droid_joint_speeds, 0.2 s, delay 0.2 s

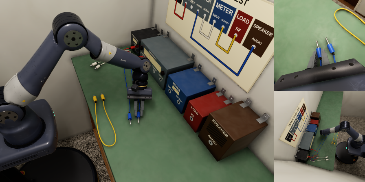R joints 0 54 70 -31 75 128, 547 -106 26, -23 -50 -84, -91 41 1, 16. Torso joints 510. Base. Camera 293 -584 730, 31 62 -72, 91 -41 4

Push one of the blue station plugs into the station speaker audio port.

[0.36, -0.32, -0.01, 0.00, -0.36, -1.24, 1.00, -0.001, 0.000, 0.000, 0.00]
